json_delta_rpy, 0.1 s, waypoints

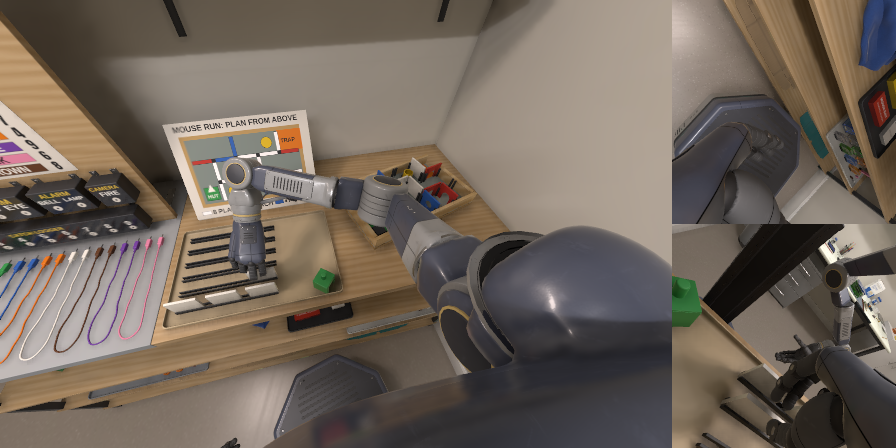R 424 39 944, 4 20 -98, -98 22 0, 16, tips 15 31 125, 24 62 125, 6 62 125, -10 40 66, -21 39 59. L 98 251 686, 6 -99 -14, -40 -15 90, 96, tips 15 12 123, 21 -106 124, 4 -106 125, -13 -107 122, -28 -104 102. Base. Head -25 52. Camera 100 -31 1466, 55 -26 -79, -42 -91 0

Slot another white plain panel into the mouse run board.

{"right": {"position": {"x": 0.1, "y": -0.2, "z": -23.6}, "rotation": {"roll": 0.0, "pitch": -0.1, "yaw": -0.4}, "grip": 0.03, "thumb": {"thumb_x": 0.0, "thumb_y": 7.0, "thumb_z": -1.0}, "index": {"index_x": -0.9, "index_y": -5.8, "index_z": 0.1}, "middle": {"middle_x": 0.0, "middle_y": -6.1, "middle_z": 0.1}, "ring": {"ring_x": 0.0, "ring_y": 0.0, "ring_z": -0.5}, "little": {"little_x": -0.6, "little_y": 0.0, "little_z": -0.6}}, "left": {"position": {"x": 0.0, "y": -0.8, "z": 0.3}}, "base": {"forward": 0.4, "left": 0.3, "turn_left": 0.1}, "head": {"pan": 0.3, "tilt": -0.1}}
